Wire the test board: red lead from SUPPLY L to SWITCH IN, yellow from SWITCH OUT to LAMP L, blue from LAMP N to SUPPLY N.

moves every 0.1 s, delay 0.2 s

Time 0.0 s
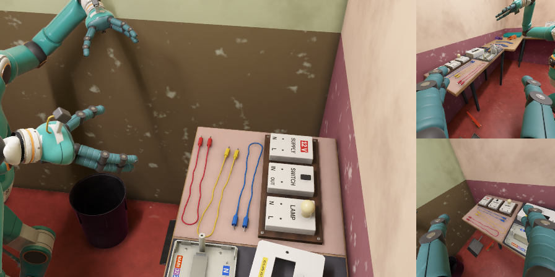C543 R454657421577535553550517415126t500425646i512574647m488574647e399694344 L427689558540519411409513461126t500575645i512426647m488426647e347727601

hold
R499496500e498495499 L500496500
R498488500500500499500e493485496 L499488500500500499500e504494498
R497478500e490475495 L498479500e506488497
R498472500500500499500e490469497 L498474500500500499500e506482497
R498471500e490469498 L499472500e504478498
R499475500e490473498 L500475500e502478498
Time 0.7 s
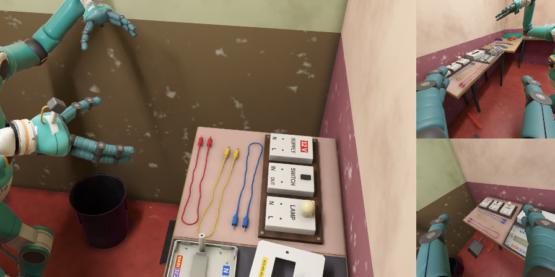C543 R452650421578534553550517415126t500425646i512574647m488574647e397688343 L426682558541518410409514462126t500575645i512426647m488426647e349724601

R500480500e490477499 L500480500e500479497
R502484500e489480499 L501484500e499481496
R504492500500500501500e488486499 L502491500500500501500e497484495
R505503500500500502500e493496500 L503501500500500502500e498493496
L502504500
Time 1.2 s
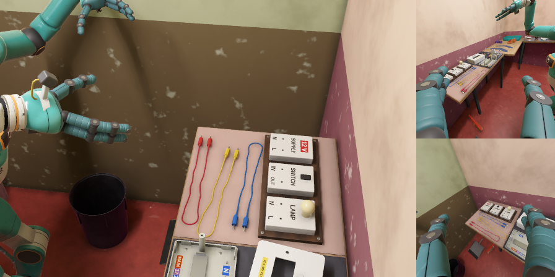C543 R452638421578534553550517415126t500425646i512574647m488574647e392674342 L426670558541518410409514462126t500575645i512426647m488426647e350713599

R502504500
hold
hold
B500500499
B503500490
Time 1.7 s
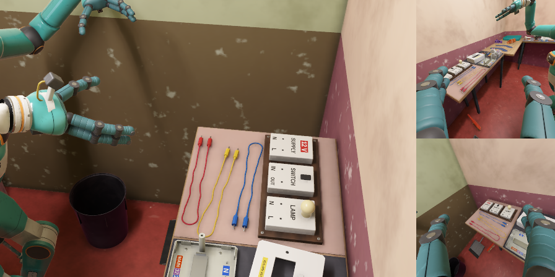C543 R454640421577535553550518415126t500425646i512574647m488574647e390673342 L427671558540519410409512462126t500575645i512426647m488426647e349711598

B508501476
B514502460
B519502446
B522502436
B524502430
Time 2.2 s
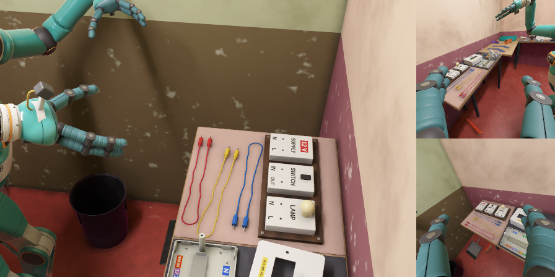C543 R453639411582535546543517411126t500425646i512574647m488574647e385673339 L438671549532519407406513470126t500575645i512426647m488426647e361711597

B525502429
B524501432
B521501440
B517501450
B512501463
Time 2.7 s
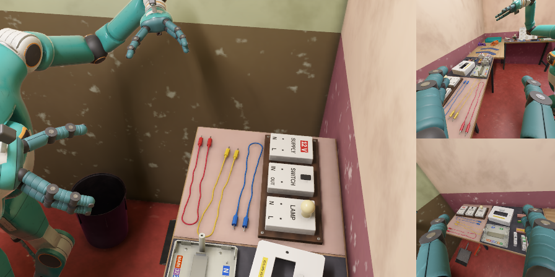C543 R449640384590535526521517404126t500425646i512574647m488574647e363673329 L466671522510519402401513492126t500575645i512426647m488426647e405711585

B506501479
hold
hold
hold
hold
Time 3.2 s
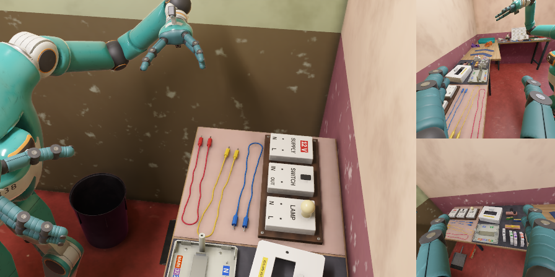C543 R444640371592535516510518402126t500425646i512574647m488574647e352673326 L477671506499519402401513504126t500575645i512426647m488426647e424711576

hold
L501504501502500500500t500492500i500508500m500508500
L502508503506500500500t500488500i500512500m500512500
L504513504510500500500t500489500i500511500m500511500
L506518505513500500500t500491500i500511500m500511500
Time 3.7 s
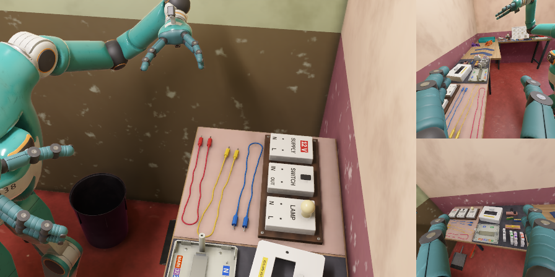C543 R444640371592535516510517402126t500425646i512574647m488574647e353673326 L477672506499521402401513504123t500571646i512431647m488431647e423711576

L508523507516500500500t500493500i500511500m500511500
L508526507519500500500t500494500i500511500m500511500
L508526507519500500500t500494500i500511500m500511500
L508526507519500499500t500494500i500511500m500511500
L509526507519500499500t500493500i500511500m500511500
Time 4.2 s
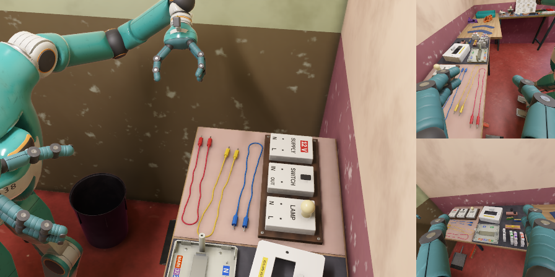C543 R444639371592535516510517402126t500425646i512574647m488574647e353673326 L481684510499547412401511507092t500557646i512448647m488448647e424703580

L509526507519500500500t500492500i500511500m500511500
L509526507519499500500t500491500i500512500m500512500
L508527507519499499500t500491500i500512500m500512500
L508527506519500499500t500491500i500512500m500512500
L509526506519500500500t500491500i500513500m500513500
